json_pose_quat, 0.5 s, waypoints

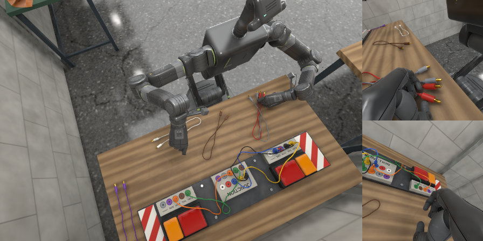R 422 -470 1042, 0 0 -100, 92 -38 0, 15, tips 17 26 107, 17 68 108, 6 43 74, -10 40 66, -22 39 59. L 328 114 818, -39 2 -92, 6 100 0, 15, tips 17 -25 106, 17 -68 108, 6 -44 74, -10 -40 66, -22 -39 59. Base. Camera 552 -508 1781, -30 9 -95, 40 91 -4
{"right": {"position": [0.422, -0.470, 1.042], "rotation": [0.001, -0.832, -0.555, 0.001], "gripper": 0.015, "thumb": [0.017, 0.026, 0.107], "index": [0.017, 0.068, 0.108], "middle": [0.006, 0.043, 0.074], "ring": [-0.010, 0.040, 0.066], "little": [-0.022, 0.039, 0.059]}, "left": {"position": [0.328, 0.114, 0.818], "rotation": [0.199, -0.027, -0.980, -0.005], "gripper": 0.015, "thumb": [0.017, -0.025, 0.106], "index": [0.017, -0.068, 0.108], "middle": [0.006, -0.044, 0.074], "ring": [-0.010, -0.040, 0.066], "little": [-0.022, -0.039, 0.059]}, "base": [0.000, 0.000, 0.000]}

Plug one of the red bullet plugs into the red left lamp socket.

{"right": {"thumb": [0.017, 0.025, 0.107], "little": [-0.021, 0.039, 0.059]}, "left": {"position": [0.332, 0.122, 0.815], "rotation": [0.197, -0.158, -0.967, -0.031], "thumb": [0.018, -0.026, 0.106], "middle": [0.006, -0.044, 0.075], "little": [-0.021, -0.039, 0.059]}}
